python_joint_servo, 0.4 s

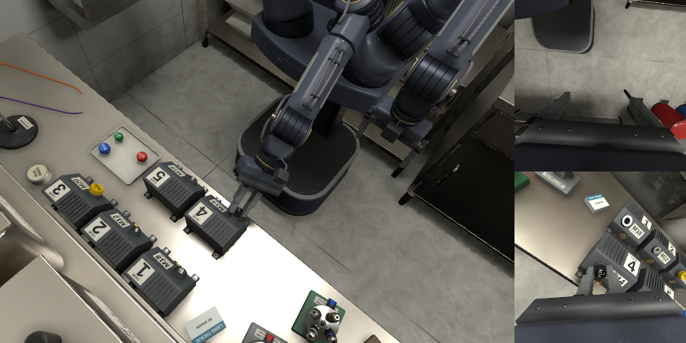R joints -69 96 -67 67 50 25 156, 627 157 76, 71 1 -71, 50 -71 49, 22. L joints 2 3 -15 124 -25 49 -1, 316 326 164, 0 0 -100, 0 100 0, 110. Torso joints 466. Camera 893 351 840, -42 -26 -87, -64 77 8
right.servo_j([-1.202, 1.683, -1.175, 1.169, 0.874, 0.428, 2.727])
right.gripper.move(0.022)
left.servo_j([0.033, 0.060, -0.268, 2.172, -0.431, 0.853, -0.024])
left.gripper.move(0.110)
torso.move(0.466)

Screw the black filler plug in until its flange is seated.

right.servo_j([-1.201, 1.686, -1.180, 1.168, 0.885, 0.433, 2.762])
right.gripper.move(0.032)
